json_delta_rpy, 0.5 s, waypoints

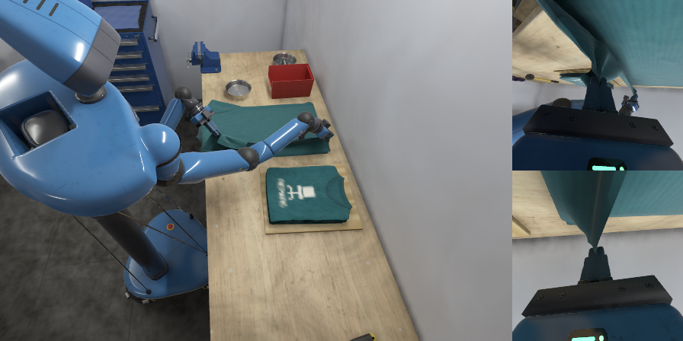R 858 -330 964, 68 -26 -68, 36 93 0, 2. L 434 13 1003, 19 -74 -65, 97 25 0, 4. Base. Camera -82 -768 1991, 41 41 -81, 73 -68 3

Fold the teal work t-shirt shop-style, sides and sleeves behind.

{"right": {"position": {"x": 14.3, "y": 21.0, "z": -28.7}, "rotation": {"roll": -0.4, "pitch": -1.2, "yaw": 5.3}, "grip": 0.03}, "left": {"position": {"x": 26.9, "y": 36.7, "z": -46.0}, "rotation": {"roll": 6.2, "pitch": 1.6, "yaw": 2.4}, "grip": 0.06}, "base": {"forward": -0.1, "left": 0.2, "turn_left": 0.0}}
